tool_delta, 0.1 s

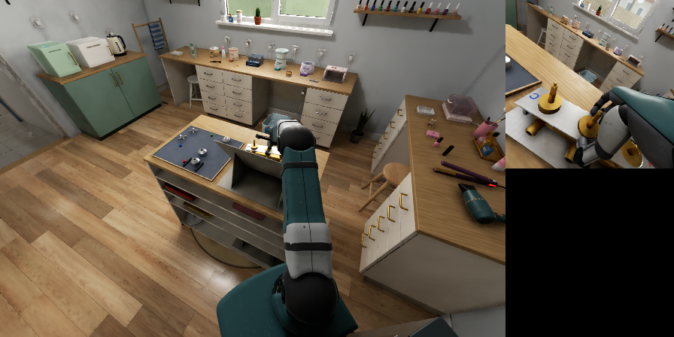R 86 709 832, -25 97 8, 32 0 95, 32, tips 15 14 112, 16 78 113, 6 45 62. Base. Head -21 46. Camera 771, 0 72 69, 100 0 0

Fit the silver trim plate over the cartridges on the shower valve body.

R499499502500500500485t500516496i502484495m500500501 B500500500
